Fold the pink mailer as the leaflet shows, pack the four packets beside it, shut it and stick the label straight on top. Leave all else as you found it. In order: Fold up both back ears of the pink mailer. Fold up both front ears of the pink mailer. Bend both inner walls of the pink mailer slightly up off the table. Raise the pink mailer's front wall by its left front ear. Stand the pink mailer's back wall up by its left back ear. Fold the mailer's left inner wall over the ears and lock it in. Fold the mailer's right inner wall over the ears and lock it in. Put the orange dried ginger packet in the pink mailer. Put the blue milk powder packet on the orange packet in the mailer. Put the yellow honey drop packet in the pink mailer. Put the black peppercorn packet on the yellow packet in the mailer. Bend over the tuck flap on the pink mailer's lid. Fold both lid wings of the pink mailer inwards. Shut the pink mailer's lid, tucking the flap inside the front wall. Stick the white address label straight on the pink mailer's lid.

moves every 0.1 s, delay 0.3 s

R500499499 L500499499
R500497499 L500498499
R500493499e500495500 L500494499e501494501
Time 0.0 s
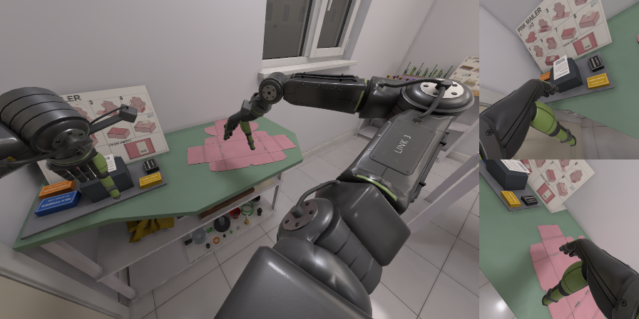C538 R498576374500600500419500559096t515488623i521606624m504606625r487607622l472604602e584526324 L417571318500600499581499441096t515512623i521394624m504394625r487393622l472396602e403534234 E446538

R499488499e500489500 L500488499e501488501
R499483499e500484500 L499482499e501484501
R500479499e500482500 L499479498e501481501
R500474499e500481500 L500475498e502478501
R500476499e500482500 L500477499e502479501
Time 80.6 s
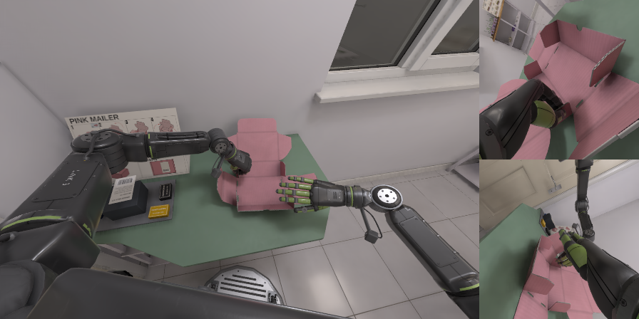C548 R550626317455577545411456487029t555604574i527643597m504653602r483644598l460623585e616601232 L497640354483595528403479510000t516460623i518446625m504449625r488452620l473449610e417568315 E509549

L499503489502500500500
L498505489503501500500
L498507488504501500500
L497509488504501500500
L497510488503501500500
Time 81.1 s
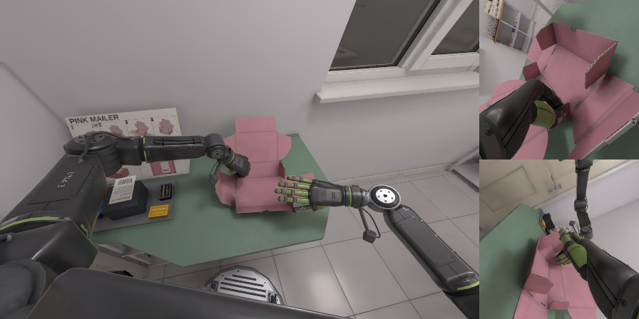C548 R549626317454577545411455487029t555604574i527643597m504653602r483644598l460623585e616601232 L496641350484593532403479510000t516460623i518446625m504450624r488452620l473449610e414569314 E509549

L497511489503501500500t500481492i502515493
L498512491503500500500
L498512492
L498510494500500500500t498479491i497512495m500503499
Le501499501
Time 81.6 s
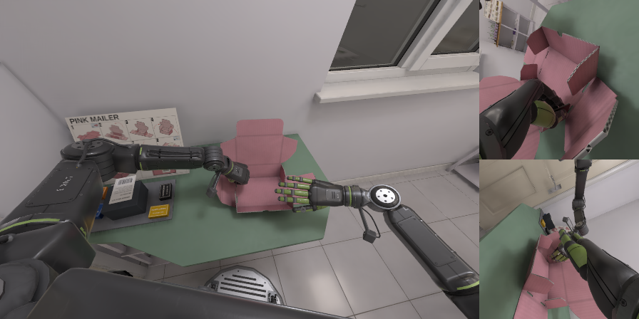C548 R550626317454577545411455487029t555604574i527643597m504653602r483644598l460623585e616601232 L496646345485591540403479510000t517461623i523447625m504451624r488452620l473449610e411573312 E509549

hold
hold
hold
hold
hold
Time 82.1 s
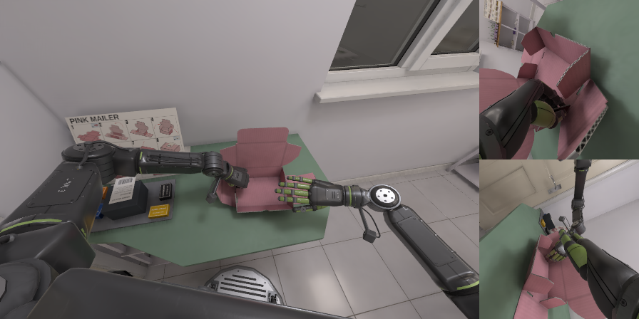C548 R549625318454577545411455487029t555604574i527643597m504653602r483644598l460623585e616601232 L495648344485590540403479510000t516461623i522447625m503450624r488452620l473449610e411573312 E509549

R498499500 Li498513494
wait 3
Li500514493
L499501501500501500500 B500498503
B500495506
L500501501500502501500 B501493509
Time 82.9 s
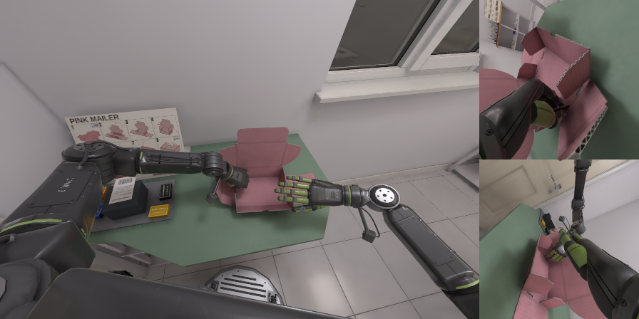C548 R549625318455577545411455487029t555604574i527643597m504653602r483644598l460623585e616601232 L495648344485590540403479510000t515461623i520447625m503450624r488452620l473449610e411573312 E509549

L500501501500503501500 B501491512
L500501501500503500500 B501489514
L499501501499503500500 B502487516
L499501501499503501500 B502486518
L500501502500504501500 B502486519
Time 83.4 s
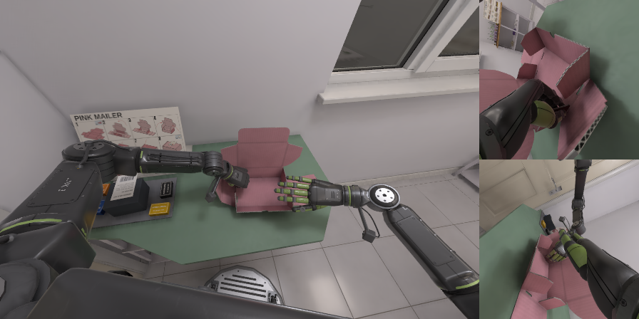C548 R549625318455577545411456487029t555604574i527643597m504653602r483644598l460623585e616601232 L496648344487590541403479514000t515461623i520447625m503450624r488452620l473449610e411572312 E509549

L500501502500504500500 B501485519
R499499499 L499501502500504500500 B501485520
L499501501500504500500 B502485520
L499501501500504500500 B502486518
L500501501499503500500 B502487516
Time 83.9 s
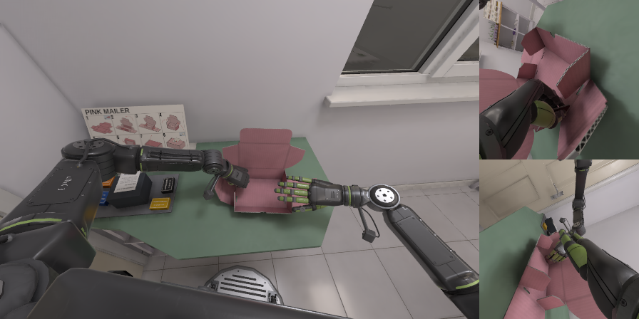C548 R549625318454577545411455487029t555604574i527643597m504653602r483644598l460623585e616601232 L496648345489590542405479521000t515461623i520447625m503450624r488452620l473449610e411571312 E509549

L499501501499503501500 B501488515
L499501501500503501500 B501490513
L499501501 B501492511
L498501501500501500500 B501494508
hold
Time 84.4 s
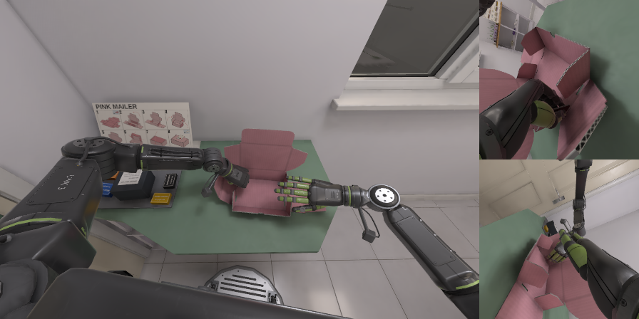C548 R549625318454577545412455487029t555604574i527643597m504653602r483644598l460623585e616601232 L496648345492590542406479527000t515461623i520447625m503450624r488452620l473449610e412571313 E509549

B500499501
hold
hold
hold
R500516502 L499500499500497500500
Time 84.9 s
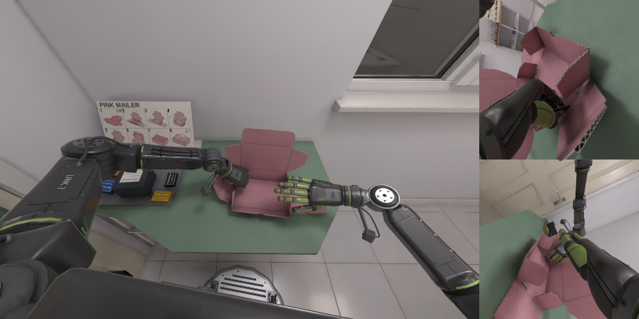C548 R549625318455577545411456487029t555604574i527643597m504653602r483644598l460623585e616601232 L496648346492590542406479528000t515461623i520447624m503450624r488452620l473449610e412571313 E509549

R500533505501501500500 L499500499500494500500t499478490i500515494m501505498r500501500
R499539506501502500500 L499502498499493500500m501505497
R500537506 L499502497499493500500t500477490i499514494
R501527509 L498503497499492500500i496512494r500502499
R501516512 L498503498499493500500t500476489i496511495
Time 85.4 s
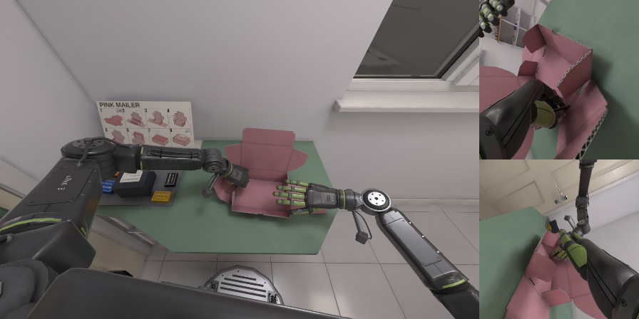C548 R549637320455576546411455487029t555604574i527643597m504653602r483645597l460623585e612606232 L496648345490590542405479522000t515461623i524448625m504450625r488451621l473449610e412571312 E509549

R501508513498500499500
R501503513495501500500 Li499513494
R501501511491501501500
R501502508488500501500
R501503508486500501500t498501500
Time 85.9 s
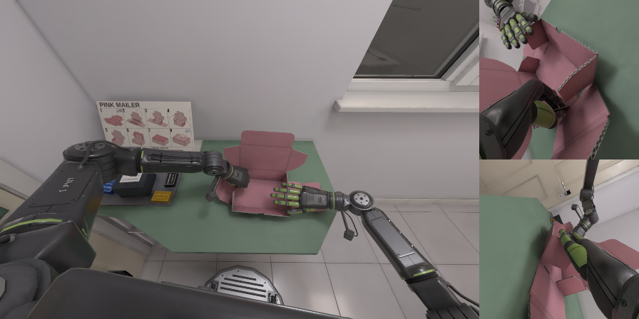C548 R550646326455578544411455490029t555604574i527643597m504653602r483645597l460623585e607610239 L496648345487591540403480514000t514461623i521447625m504449624r488451621l473449610e411573312 E509549

R499505509485500502500
R499507509484500502500t498501501
R499509507484500502500t499500501 Lt502477490i499514494r501503499
R499506504490500501500t500500501
Rt501499501
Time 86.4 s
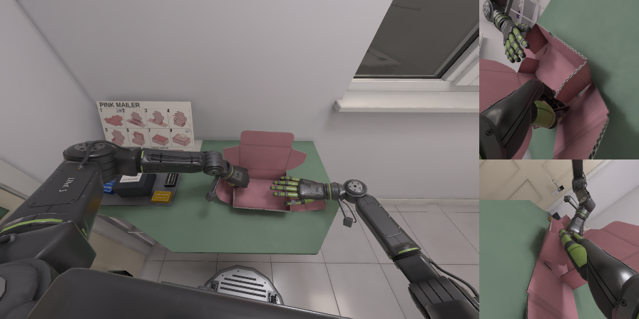C548 R550649330452585522413451502028t555605574i527643597m504653602r483645597l460623585e604609250 L496648345487591540403480514000t514461623i520447625m504449624r488451621l473449610e412573312 E509549

R500501499500501499500t502499502
hold
Rt501498502
Rt499499502
R500502500500499499500t498500502
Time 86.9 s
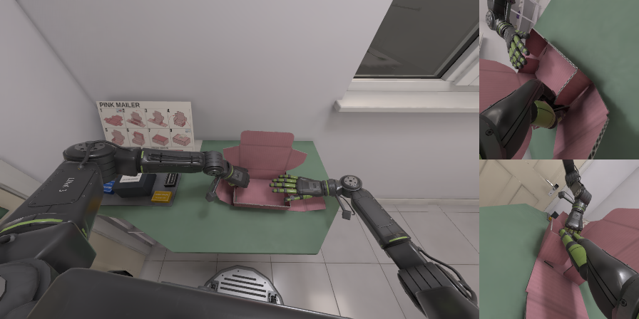C548 R550651331451586514414450507029t557604573i527643597m504653602r483645597l460623585e602609254 L496648345487591540403480514000t514461623i518447625m504449624r488451621l473449610e412573312 E509549

R500506506495497500500t499499502
R499510511490496501500t499499502
R498511509489497501500 Lt503477490i501515493m501505498r500504498
R498511503491498500500t499499503
R497509499494499499500
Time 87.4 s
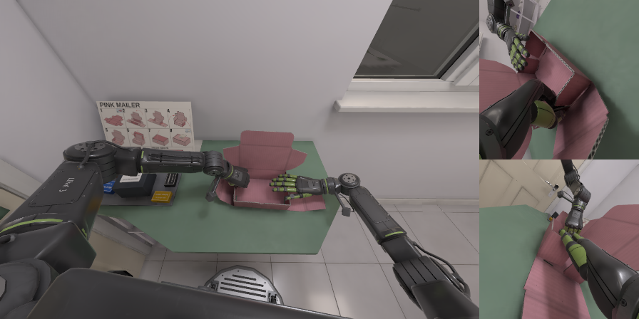C548 R550652334450586505414449508029t555604574i527643597m504653602r483645597l460623585e599608261 L496648345487591540403480514000t514461623i518447625m504449624r488451621l473449610e412573312 E509549

R496509497496500499500t500499503
R494510497l500501500
R492510497498500498500t501498503l499500500 L499501500500499500500
R494510498t499498504l499499502
R497511497t500498503l499494507 L499499501
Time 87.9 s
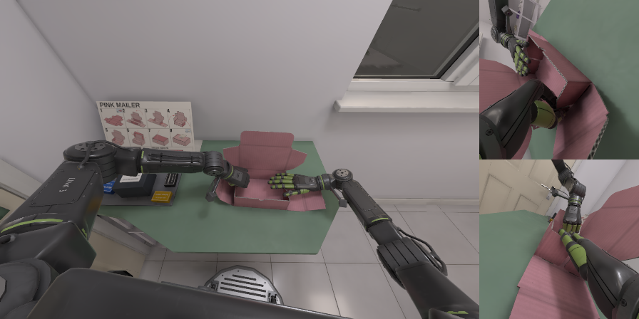C548 R549654335448585495415449512029t557604573i527643597m504653602r483645597l460625582e596607267 L496649345487591540403480514000t514461623i517448624m504449625r487452621l473449610e412573312 E509549

Rt499498503l499494507
Rt497499503l499494507
Rt497499504
hold
hold
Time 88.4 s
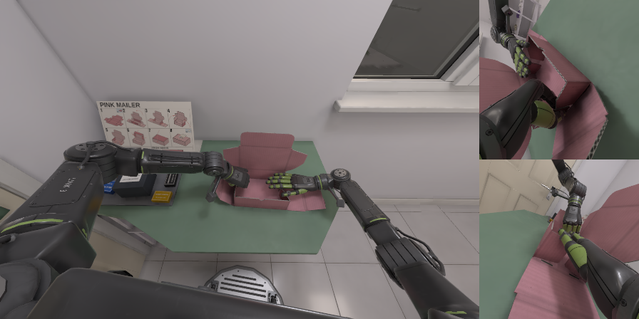C548 R548654335448585495415449512029t557604574i527643597m504653602r483645597l460624584e595608267 L496649345486591540403480513000t514461623i517448624m504449625r487451621l473449610e412573312 E509549

Rt496499503l500496505
Rt497499503
Rt496499503l500495505 Lt502487495i502510496m500503499r501503499
Lt500499500i500501500m500501500r500501500
Rt496499503 Lt500502500i499498500m500498500r500498500l500498500
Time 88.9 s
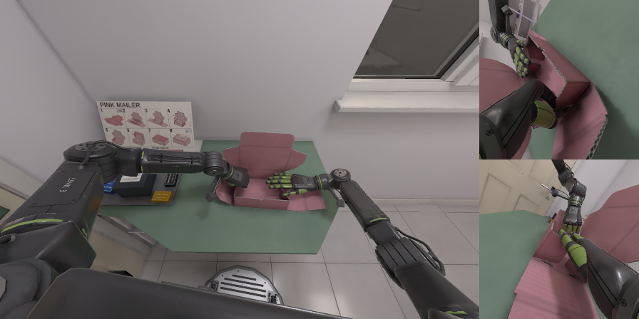C548 R547654335448585496415449512029t556604574i527643597m504653602r483645597l460624584e595608267 L496649345486591540403480513000t514461623i517448624m504449625r487451621l473449610e412573312 E509549

Rt499499503 Lt500503500i499496500m500496500r500496500l500496500
Rt500498503 Lt500508500i499489501m500488501r499484501l500489500
Lt500512500i501487500m500491500r500481500l500484500
Rt497499503 Lt501508501i502490501m500491500r500487500l500490500
Rt499499503 Lt501505501m500494500r501494500l500493500
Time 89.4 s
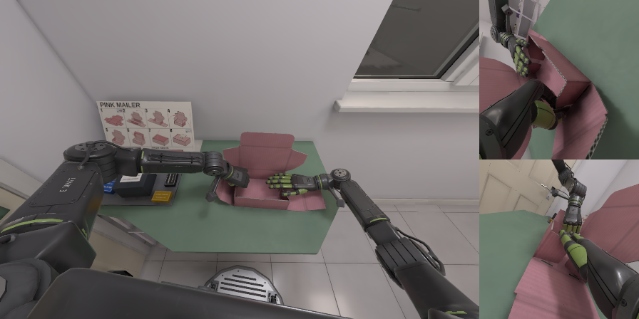C548 R548654335448585495415449512029t555604574i527643597m504653602r483645597l460621586e595608267 L496649345486591540403479513004t514464624i516445624m504446625r487448621l473447610e412573312 E509549

Rt500498503l499498503 Li503498500l499496500
Rt499499504 Lt501502500i503499500
Rt496499504
hold
L500492499t501501500
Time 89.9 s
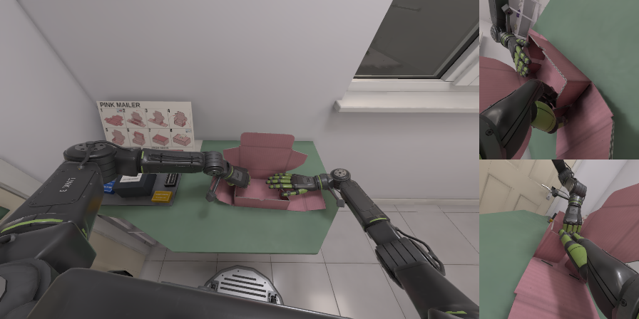C548 R548654335448585495415449512029t556603574i527643597m504653602r483645597l460623585e595608267 L496649345486591540403480513026t515474625i520433625m504433625r488432622l472431610e412573312 E509549

Rt497499503 L500475499
L499460500498499499500t500499500
Rl500496504 L498453499494498497500
Rt497500503 L496451499491497495500
Rt498499503 L495449499490497494500e488476497
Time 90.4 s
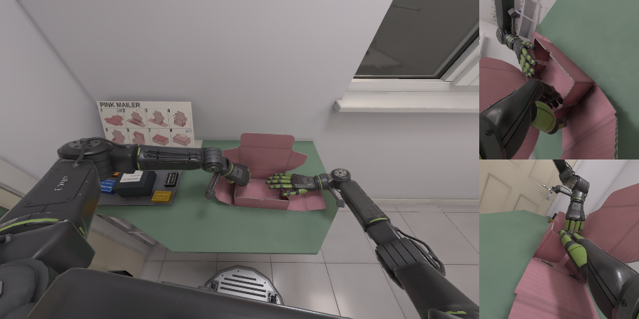C548 R548654335448585496415449511029t555604575i527643597m504653602r483645597l460623585e595608267 L496639345487591539403481513027t515475624i521433625m504433625r488432622l472431610e410568313 E509549

Rl499497504 L489454499489497493500e482480492
L477467499488498490500e473491483
Rl499497503 L465480500488499488500
L456492501488500486500
R500512497 L452500502489501485500
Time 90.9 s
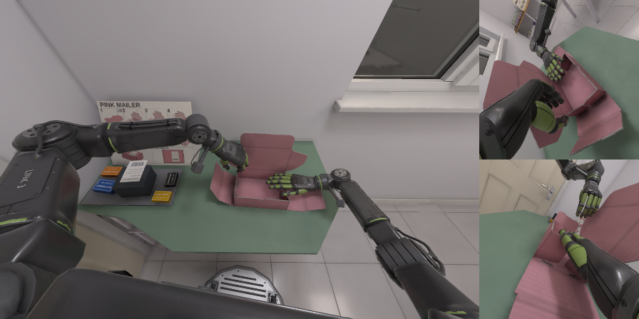C548 R547654335448585496415448511029t555604575i527643597m504653602r483645597l460623585e595608267 L490615343498598521401496510026t515474624i521433625m504433625r488432622l472431610e400558308 E509549

Rl499498503 L452503502490501486500
Rl499497503 L455508501490501486500
Rt498499503l499497503 L463519501492501484500
L473533502494501484500
Rt499499502 L483544502496501484500e503524494
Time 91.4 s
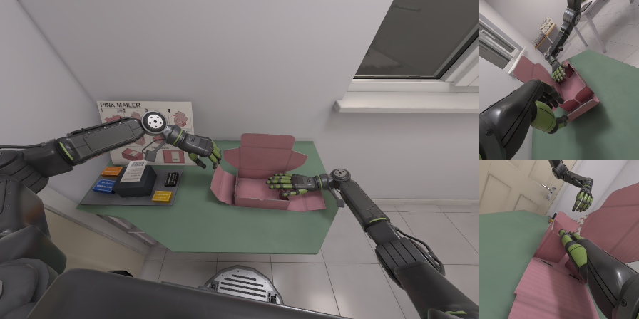C548 R548654335448585496415449511029t555604575i527643597m504653602r483645597l460624584e596608267 L469614343522598503403521509026t515474624i521433625m504433625r488432622l472431610e386563295 E509549

Rl500497503 L492539501499500488500e506521500
Re500499501 L498522500500500494500
Rl499498503 L501505500
Rt497499503
hold
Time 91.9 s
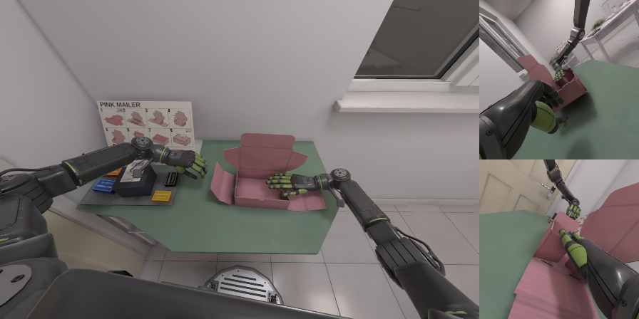C548 R548654335448585495415449512029t555604574i527643597m504653602r483645597l461622586e596607267 L458632343547588496412548508026t515474624i521433625m504433625r488432622l472431610e385575288 E509549

Rt497499503
Rt500498503
Rt500498503 L502500501
L503500501
L503499501
Rt499499503
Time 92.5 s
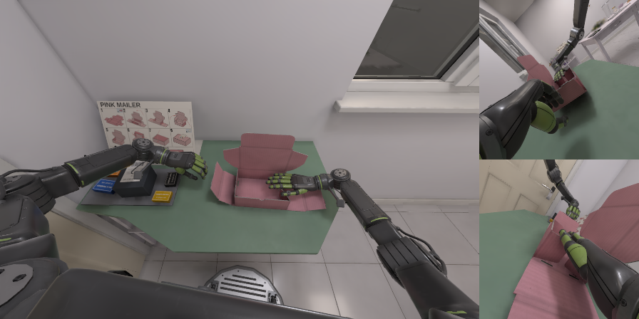C548 R548654335448585496415449511029t555604574i527643597m504653602r483645597l460624584e596607267 L459632343547588496412547508026t515474624i521433625m504433625r488432622l472431610e385575289 E509549

hold
Rt498499503
Rt495500503 L507503500500500499500t500511500i500489500m500489500r500489500l500489500
R500511498l499496505 L518509499499500496500t500513500i500486500m500486500r500488500l500486500e508518501
R501510499 L526513498499500494500r500489500e512527500
R501510500l499496504 L527512497499500492500e514528499
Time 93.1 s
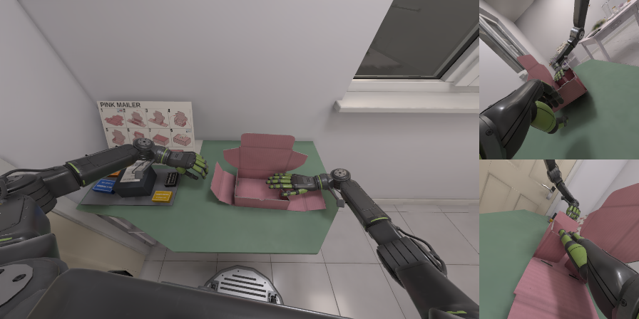C548 R548654335448585496415449511029t555604574i527643597m504653602r483645597l460624584e596607267 L459632344547588496412547508027t515474624i521433625m504433625r488432622l472430610e386575289 E509549

R501510499t497500502l499495505 L521507499500500493500i500499500e511520499
hold
Rt498500500l498495505 L503500500
Rt499500500 L501499500
Rt500500499
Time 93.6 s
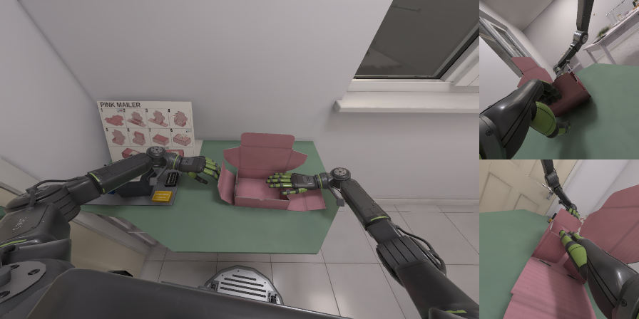C548 R548653336448586497415449510029t552604576i527643597m504653602r483645597l461623585e596607268 L471637343557582495418557507053t515487624i521419625m504419625r488419622l472417610e392586290 E509549

Rt498501499l497496503
Rl497497502
Rt497501500l497497502
Rt497501500l497497501
R501512498495501499500l497497501
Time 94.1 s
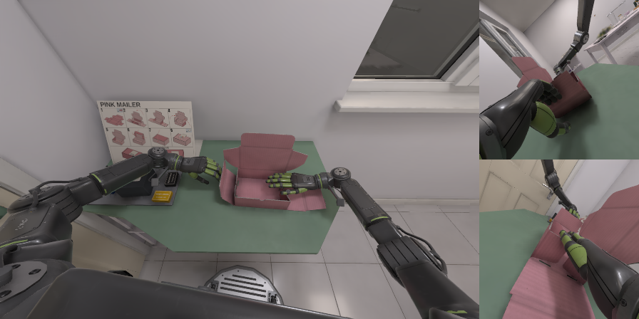C548 R548653336449586497415449510028t552605575i527643597m504653602r483645597l461622587e597607268 L471637343557582495418557507053t515487624i521419625m504419625r488419622l472417610e392586290 E509549

R501511499497501499500l496498500
R501509500499501498500l496499499
Rl497500498
Rl498501497
Rt499500501l498501496
Rl499502496
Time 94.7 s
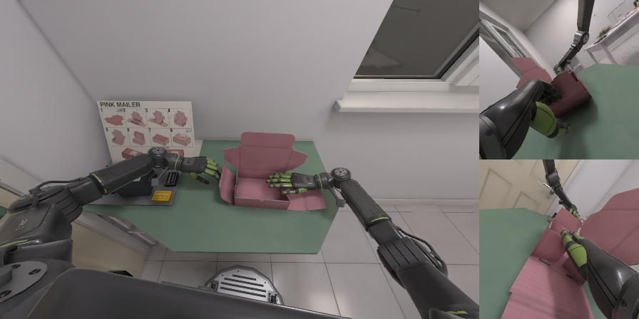C548 R548653337449586501414449509027t550606574i527643597m504653602r483645597l459622587e597607267 L471637343557582495418557507053t515487624i521419625m504419625r488419622l472417610e391586289 E509549

R501508497497500499500l499502496 L503499500500500498500
Rl500501496 L512497499499500493500e507512498
Rt500499502l500501496 L521496497499500489500e513522496
Rl500501496 L526496497499500489500e516524496
Rt501498503l501498501 L525496497499500491500e515521497
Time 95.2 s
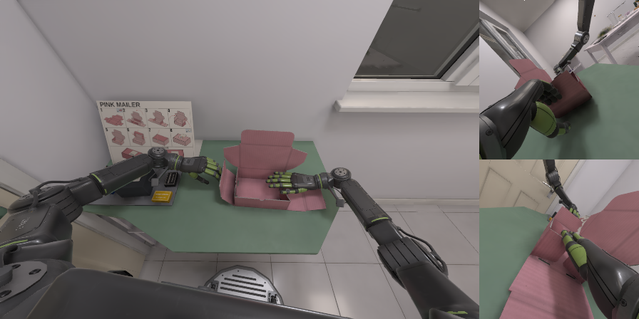C548 R548654336449586500414450509027t549606574i527643597m504653602r483645597l458625582e597607267 L472636343559581495420559507053t515487624i521419625m504419625r488419622l472417610e393589289 E509549

Rt502497503l501499501 L523497496e514517498
Rl502498503 L521498497500500500500i500499500e511511499
Rt503496504 L521498498501500505500
Rt503497504r499500501l501499503 L519498498501500508500
Rt502498504l501499503 L511498498501499506500
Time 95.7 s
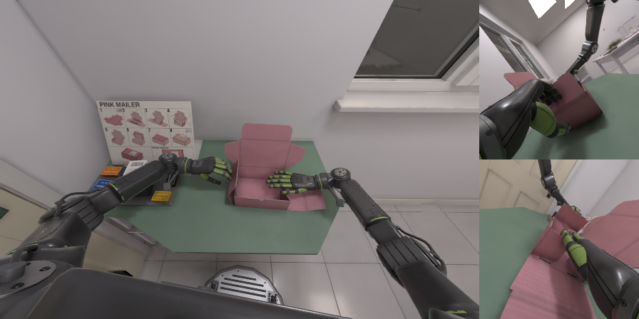C548 R548654336449586498414450511027t550606573i527643597m504653602r483645597l458625579e596607267 L485635341570571494429571506053t515487624i521420625m504419625r488419622l472417610e400599287 E509549

hold
Rt500498503r499500500l501499503
R500507497r500499500l501498503
Rt500498502
Rr500499501l500498502
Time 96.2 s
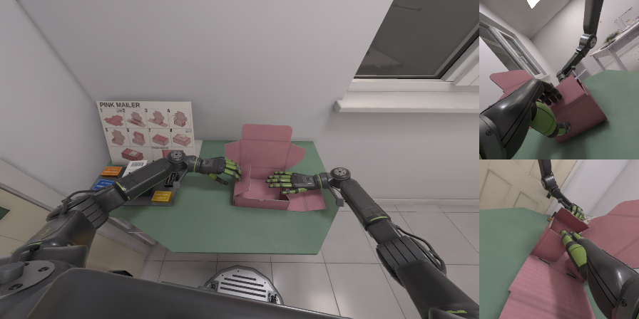C548 R548654336449586498414450510028t552605575i527643597m504653602r482646597l460625582e596607267 L491635341564576495424564506053t515487624i521419625m504419625r488419622l472417610e400598289 E509549

Rt500499502l500499502 L501500499
Rt500499502
Rr499501498
Rl500497503
Rt500499501r498501497l500497504 L501500499
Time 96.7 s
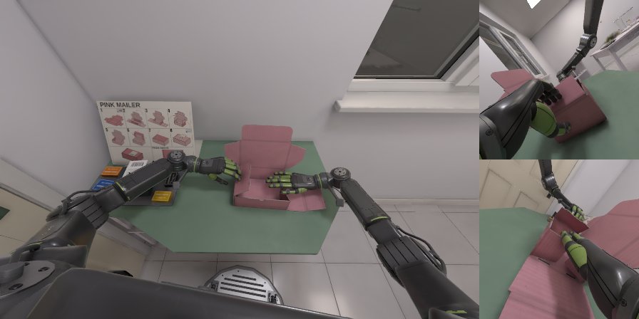C548 R548654337449586499414449510028t550605575i527643597m504653602r483644599l460624583e596607267 L491635341564576495424565506053t515487624i521419625m504419625r488419622l472417610e400598289 E509549

Rr498502496l499497504
R500508497498501499500t500500501r498502496 L504500498500501504500
R501509496497501499500t500500501r498502495l499497503 L508500498501501509500
R501510495495500499500r499503494l500496504 L512499499501500512500
R501510494t500499501r499504492l500496504 L513499499501499513500
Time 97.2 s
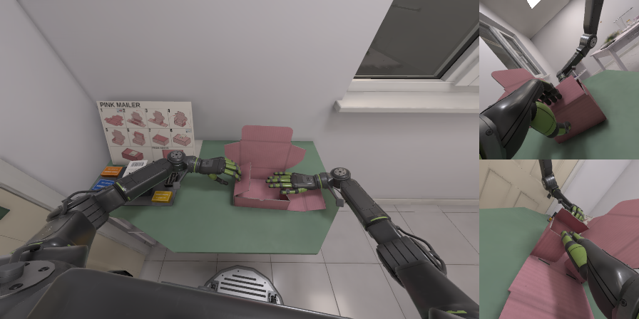C548 R548654337449586499414449509028t549605575i527643597m504653602r482643600l460624583e596607267 L491635341564577495424564506053t515487624i521419625m504419625r488419622l472417610e401597290 E509549

R500509495495500499500t502499501r501501499 L513500499501500513500
Rt502499501l499496504 L512501499501500513500
Rr501498505l499497504 L513501498501500513500
R501509496t503498500 L513500498502500513500m500499501e508484517
L509500499501500509500e506487513
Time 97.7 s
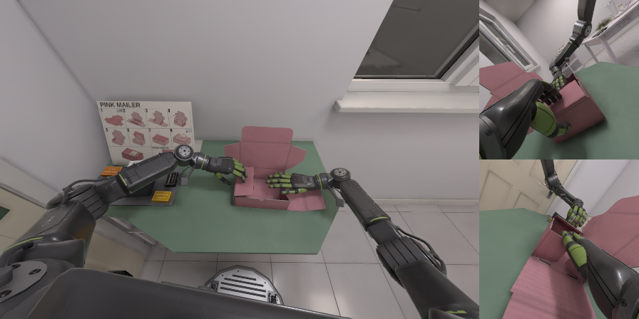C548 R548654336449586497414449511027t550606575i527643597m504653602r481647594l461623584e596607267 L497635340545589496411546507053t515487624i521419625m504420625r488419622l472417610e402591297 E509549

Rr501500500l499495505 L504500499500500504500m500499500
R501510496t503498501r500501498 Lm500499500
Rt504498501l499495505
Rt503498502r500500499l499495505 Lt500499500i500501500m500501500r500501500
Rt503498502 L499504501504499501500t500495500i500505500m500505500r500505500l500503499
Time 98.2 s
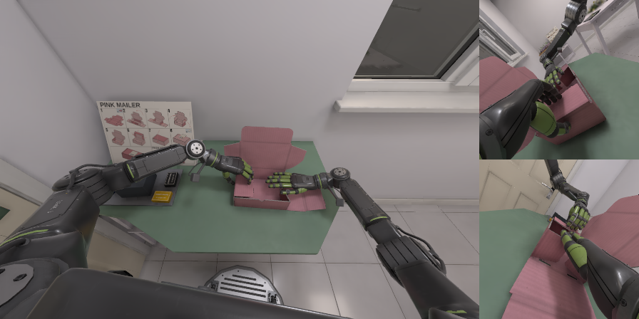C548 R548654336449586497414449511028t551605574i527643597m504653602r482645598l461623585e596607267 L500636340531595497405531508053t515487624i521419625m504419625r488419622l472417610e404586302 E509549

Rt501499502l499496505 L497510502509497503500
Rt502498502 L496515502513496504500t500495500i500505500m500505500r500505500l500504500
Rt500499502r499502497l498497504 L498517503515496503500t500501500i500501500m500501500r500504500l500506500
Rt500499502r499502496l498498503 L499516503516496503500t500494499i500504499m500501499
Rt501499502r499503495 L499514503516496503500t500493499i500505499m500502499r500503500l500505500
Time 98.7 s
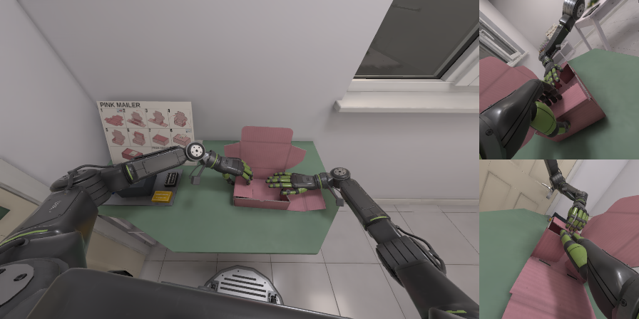C548 R548654336449586497414449511028t553605574i527643597m504653602r483643600l461621586e596607268 L499639341528596506404528508047t515483624i521422626m504422625r488423622l472420609e402586300 E509549

Rt500499502r499503495l498498503 L499512503516496503500m500502500
Rt499499502 L499510504516496502500t500496500m500502500r500503500l500502500
R501512496496501499500r500503496l498495505 L499508504516497501500t500497500i500504500m500502500r500503500l500502500
L498507505517497501500t500497500i500504500m500502500l500502500
L497505505516497501500t500496499i499505500m500503500r500502500l500502500
